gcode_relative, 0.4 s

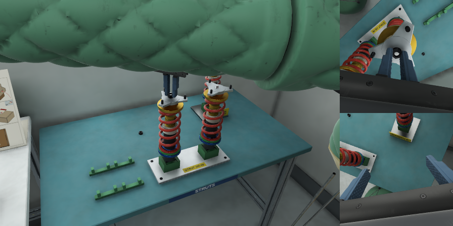R 635 -66 384, 39 31 -87, 61 -79 0, 110. L 543 371 348, 0 0 -100, 69 73 -1, 16. Camera -136 605 744, 79 -27 -55, -31 -95 2

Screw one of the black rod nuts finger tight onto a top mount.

T2 G91 G1 X-0.3 Y0.1 Z0.2 A0.0 B0.0 C3.8 S28.1
